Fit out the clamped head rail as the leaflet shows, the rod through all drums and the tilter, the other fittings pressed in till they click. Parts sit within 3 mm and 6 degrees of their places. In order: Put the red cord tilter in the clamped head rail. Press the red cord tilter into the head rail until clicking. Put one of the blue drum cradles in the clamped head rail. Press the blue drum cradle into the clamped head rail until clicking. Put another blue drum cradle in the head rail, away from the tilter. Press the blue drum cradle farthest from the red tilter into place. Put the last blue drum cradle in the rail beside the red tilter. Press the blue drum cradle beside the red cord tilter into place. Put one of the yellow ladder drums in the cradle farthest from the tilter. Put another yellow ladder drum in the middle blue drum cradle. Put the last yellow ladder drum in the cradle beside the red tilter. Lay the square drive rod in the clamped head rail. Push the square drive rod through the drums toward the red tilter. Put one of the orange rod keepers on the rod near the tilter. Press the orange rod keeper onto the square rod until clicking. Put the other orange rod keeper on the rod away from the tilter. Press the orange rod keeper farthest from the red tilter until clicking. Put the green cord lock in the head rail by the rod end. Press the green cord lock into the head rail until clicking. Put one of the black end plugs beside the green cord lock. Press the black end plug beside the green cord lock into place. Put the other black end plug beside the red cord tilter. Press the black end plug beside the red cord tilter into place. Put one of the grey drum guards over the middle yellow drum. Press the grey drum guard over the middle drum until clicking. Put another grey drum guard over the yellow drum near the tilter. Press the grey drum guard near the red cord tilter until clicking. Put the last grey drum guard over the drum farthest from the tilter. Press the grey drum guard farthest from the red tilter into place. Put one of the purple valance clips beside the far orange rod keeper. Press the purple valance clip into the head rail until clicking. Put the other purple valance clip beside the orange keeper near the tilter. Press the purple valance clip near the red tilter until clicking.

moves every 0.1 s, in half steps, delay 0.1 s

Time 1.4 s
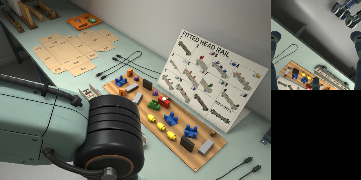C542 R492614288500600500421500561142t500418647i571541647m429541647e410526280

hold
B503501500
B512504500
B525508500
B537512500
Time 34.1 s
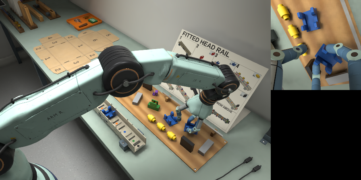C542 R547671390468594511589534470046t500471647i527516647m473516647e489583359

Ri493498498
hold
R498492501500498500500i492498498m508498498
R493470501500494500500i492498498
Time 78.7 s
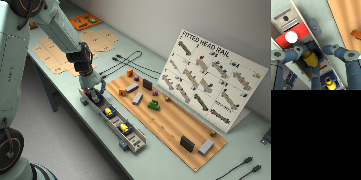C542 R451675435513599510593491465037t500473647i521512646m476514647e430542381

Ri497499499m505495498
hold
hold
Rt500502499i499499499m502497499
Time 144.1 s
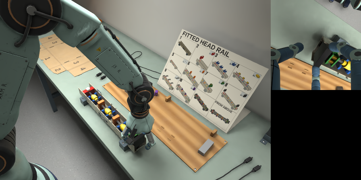C542 R502670369501600499436501577059t500463647i533519647m468519647e452538354

R500506497m511498498
R502504496i487498497
hold
R502504499498500501500
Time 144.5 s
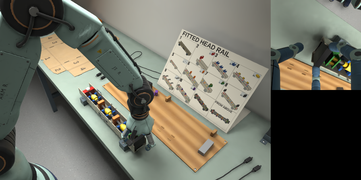C542 R502671369502600500436501577059t500463647i533519647m468519646e452538353

hold
Ri486497496
Rt500489500i497504498m501503499
Ri498505498m499504500
Ri500505498m497505500
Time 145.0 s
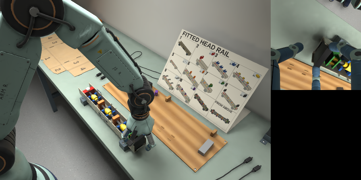C542 R502671369502600500436501577064t500458647i534520646m468520646e452538353

Ri501504499m496505501
Ri502502500m494505501
Ri504501501m495503500
Ri506500501m495500500
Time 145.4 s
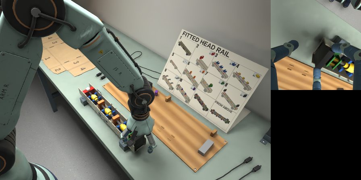C542 R502671369501600500436501577073t500453647i535525645m464524646e453538354

Ri505499501
R500490500500506500500i504499501
R503472500500518500500
R505468503500540500500i501500500
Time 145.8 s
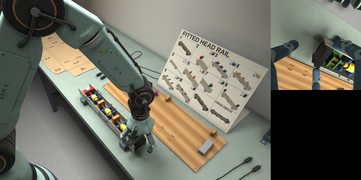C542 R502670369501600500438501578079t500453647i540524646m459524646e452538353

R506482508501564502500
R509496511501578502500
R509500514498584501500
R506500516498586501500
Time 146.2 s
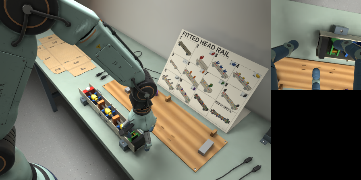C542 R503666370500600500476500597079t500453647i541524647m459524646e450536353

R504500517500584500500
R505502519500584500500
R508500522500584500500
R514502527500576500500
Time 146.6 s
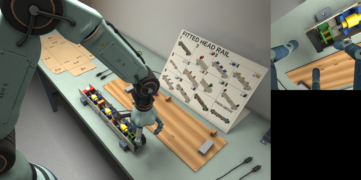C542 R505666374499600499540501592079t500453647i541524647m459524646e452538355

R521508529500560500500
R519512523500540500500
R509514511500518500500
R501516502
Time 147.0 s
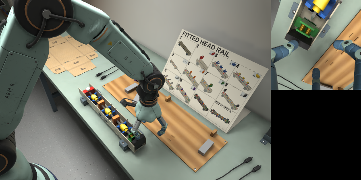C542 R508668380498600499578502563079t500453647i541524647m459524646e455541358

R500518500
R500524500
R500530500
R500534500
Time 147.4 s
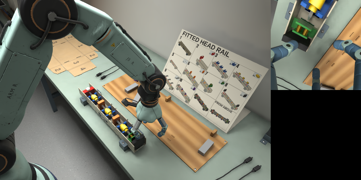C542 R508669380497600498578504563079t500452646i541524647m459524646e457542358

R500536500
R500538500t500500503
hold
hold
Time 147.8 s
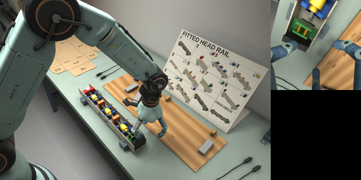C542 R508670380495600495578507562079t500453645i541524647m459524646e458544359

R499512498t500503502i495497500m504497500
R500492503t500513500i483490497m517490497
R500478518t500525495i469482490m531482490
R499470540t500499500i502501500m498501500
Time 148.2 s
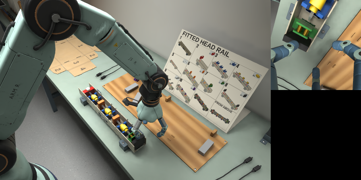C542 R508669380495600496578506562069t500456646i536521646m464521646e457543359

R500478572503496495500t500490502
R502490602503494497500m482510505
R502498618502492499500
R500502622502492499500t500499500
